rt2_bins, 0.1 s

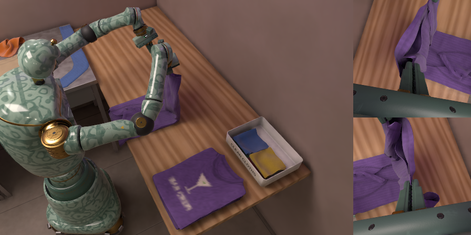R 631 -67 1112, 29 40 -87, 96 -15 25, 3. L 629 83 1110, 26 -41 -88, -97 -8 -24, 3. Base. Camera 221 -997 1984, 28 58 -77, 89 -46 -3

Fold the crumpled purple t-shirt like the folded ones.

0 129 128 128 128 128 128 255 128 128 128 128 128 128 245 128 128 128
